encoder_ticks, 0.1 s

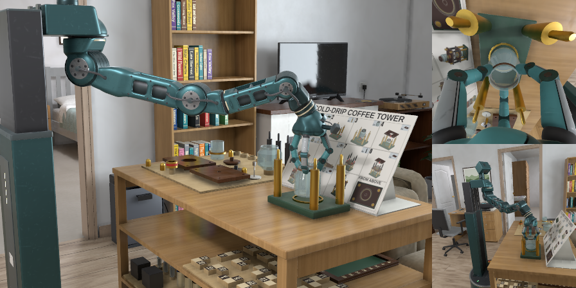R joints 46 69 38 15 -70 158, 556 -452 942, -1 1 -100, -91 41 1, 47, tips 0 -31 152, 28 16 152, -28 16 152. Torso joints 583. Base. Camera -456 -1562 1273, 53 83 -18, 84 -54 -1
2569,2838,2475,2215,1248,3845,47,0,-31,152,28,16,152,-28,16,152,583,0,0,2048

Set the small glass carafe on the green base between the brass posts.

2569,2838,2458,2216,1264,3841,32,0,-9,143,0,0,138,-1,1,139,583,0,0,2048
